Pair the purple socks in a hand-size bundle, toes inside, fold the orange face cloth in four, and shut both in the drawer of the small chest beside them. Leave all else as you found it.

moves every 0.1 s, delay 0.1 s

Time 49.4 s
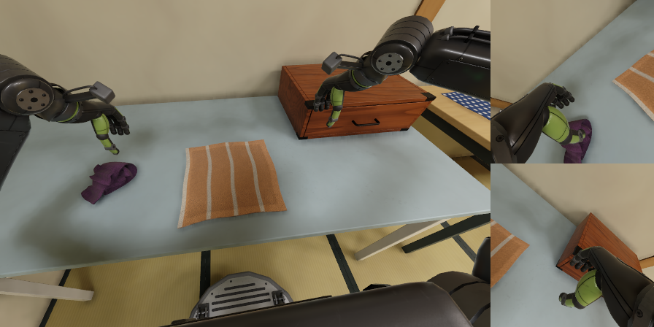C549 R555572361500600500485500599061t515509624i521585625m504585625r488585621l473587610e616529286 L415578339500600500515500401062t515491624i521415625m504415625r487415622l472412609e378572266 E492549

hold
hold
hold
hold
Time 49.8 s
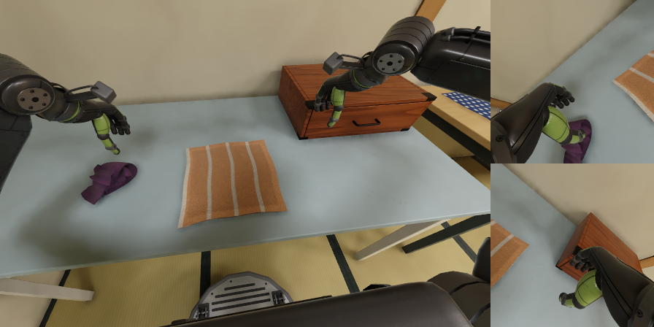C549 R556572361500600500485500599061t515509624i521585625m504585625r488585621l473587610e617529286 L415578339500600500515500401062t515491624i521415625m504415625r487415622l472412609e379572266 E492549

R494504497 L505503498
R488509494 L512507497
R480515490 L520513496
R474520488 L526517495
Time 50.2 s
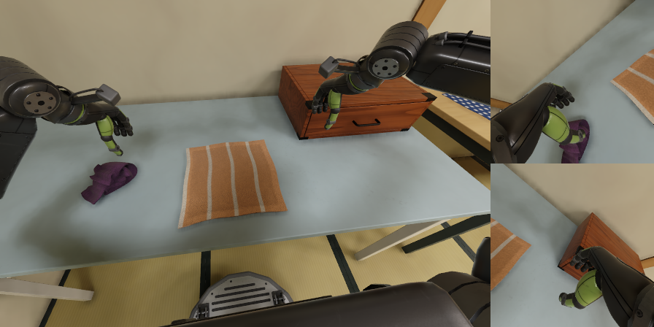C549 R554574360500600500485500599061t515509624i521585625m504585625r488585621l473587610e617529287 L418580339500600500515500401062t515491624i521415625m504415625r487415622l472412609e379573266 E492549

R469525486 L530521494
R466528485 L533523493
R464528484500499500500e481496521 L534523493
R464528484e478496523 L534523493500499499500
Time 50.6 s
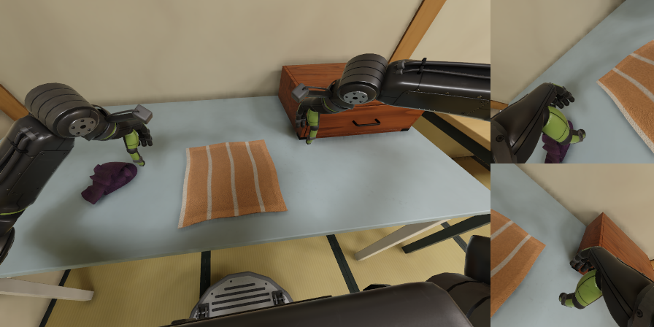C549 R541584355500600500485500599061t515509624i521585625m504585625r488585621l473587610e612529293 L430588337499600500515500401062t515491624i521415625m504415625r487415622l472412609e383579269 E492549

R465528484e474500525 L534523493
R466528485e474503525 L534523493
R468526486e472505524 L532521494
R471522487 L528519495
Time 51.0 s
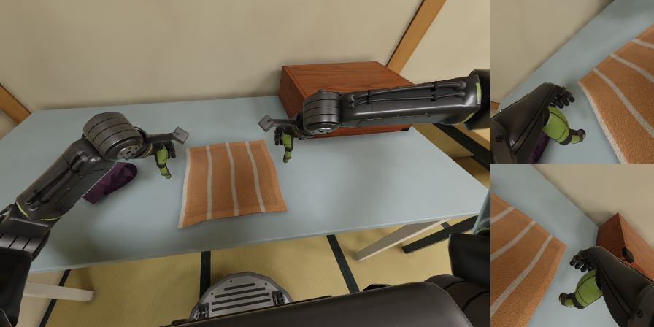C549 R526597348500600500484500599061t515509624i521585625m504585625r488585621l473587610e601528303 L445599334500600500516500401062t515491624i521415625m504415625r487415622l472412609e391586274 E492549

R477517490 L522515496
R484511493 L515509497
R492505496 L508504498
R498501498
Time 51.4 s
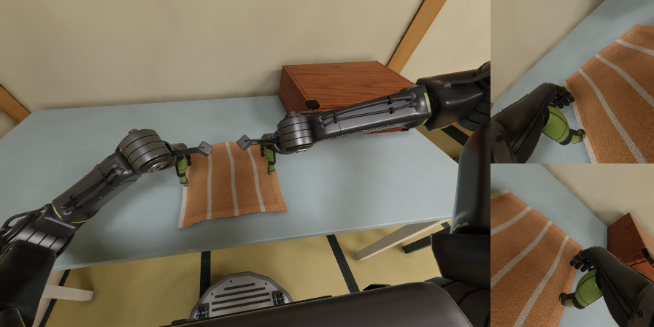C549 R515605344500600500484500599061t515509624i521585625m504585625r488585621l473587610e592530311 L455605333500600500516500401062t515491624i521415625m504415625r487415622l472412609e397590277 E492549

hold
L500499499
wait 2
L499499499
hold
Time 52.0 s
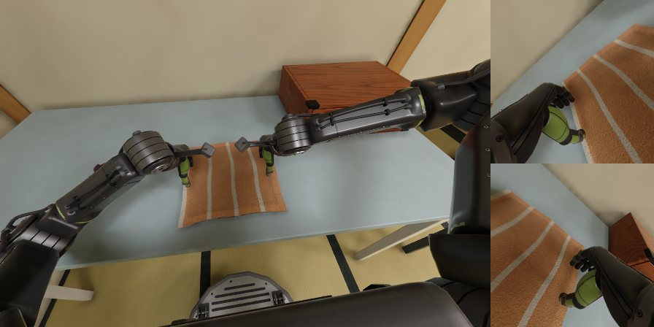C549 R515606344500600500484500599061t515509624i521585625m504585625r488585621l473587610e591531311 L456606333500600500516500401062t515491624i521415625m504415625r487415622l472412609e397591277 E492549

hold
hold
R500505500t500506500i500495500m500495500r500495500l500497500 L500505499t500495500i500505500m500505500r500505500l500506500
R500511500 L500511498
R500514501i500495500r500495500l500497499 L500514498t500495500i500505500m500505500r500505500l500506500
